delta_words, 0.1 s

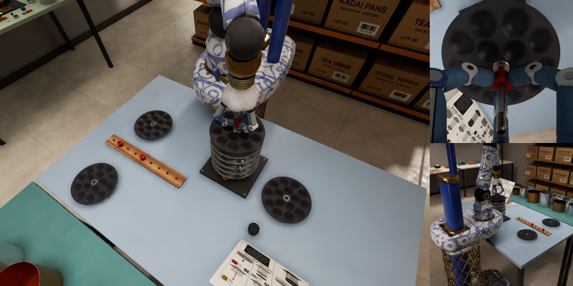R 51 488 411, 0 100 1, 99 0 14, 19, tips 0 -18 132, 16 9 132, -15 8 133. Base. Camera 1515, -2 82 58, 100 3 0

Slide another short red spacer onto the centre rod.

R right 1 up 39 near 1 tipaway 0 open 9t500494500i504503500m495503500 B500500500
